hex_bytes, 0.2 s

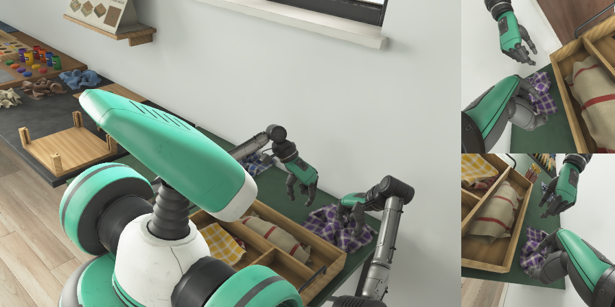R 365 772 897, 5 100 3, -52 0 85, 20, tips 15 22 124, 15 71 125, 7 44 74, -10 40 66, -22 40 60. L 246 771 1013, 3 100 5, -86 0 51, 20, tips 15 -22 124, 15 -71 126, 6 -44 74, -10 -41 66, -21 -39 59. Base. Camera 888, 2 52 85, 100 -5 0

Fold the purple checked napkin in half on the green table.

7F87FE7FA800800800C968008008008008008008008008008008008008008008007EB7E582C800800800C9D800800800800800800800800800800800800800800800800800800
